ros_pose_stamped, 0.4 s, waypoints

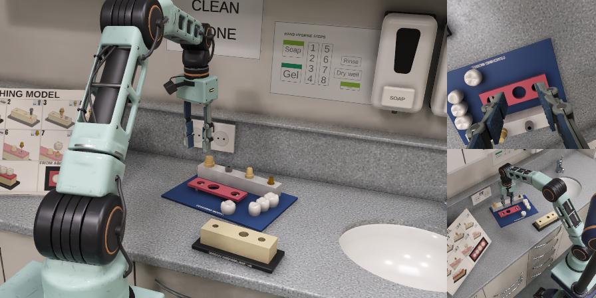R 621 40 172, 3 -2 -100, 29 96 -1, 45. Base. Camera -515 -394 639, 88 28 -37, 32 -95 4
pose: {position: {x: 0.6208, y: 0.0402, z: 0.1716}, orientation: {x: 0.149, y: 0.989, z: -0.009, w: 0.019}}
gripper: {position: 0.0454}
base: {forward: 0.0000, left: 0.0000, turn_left: 0.000}

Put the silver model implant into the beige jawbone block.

pose: {position: {x: 0.7360, y: -0.0111, z: 0.1026}, orientation: {x: -0.006, y: 0.999, z: -0.006, w: 0.046}}
gripper: {position: 0.0415}
base: {forward: -0.0001, left: -0.0001, turn_left: 0.000}
